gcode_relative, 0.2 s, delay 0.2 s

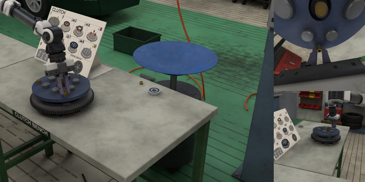R 549 -55 117, -2 -35 -94, 100 -4 0, 16. Base. Camera 39 -1266 820, 51 71 -48, 82 -57 1

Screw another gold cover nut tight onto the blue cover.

G91 G1 X0.0 Y0.0 Z0.0 A0.0 B0.0 C0.0 S27.1
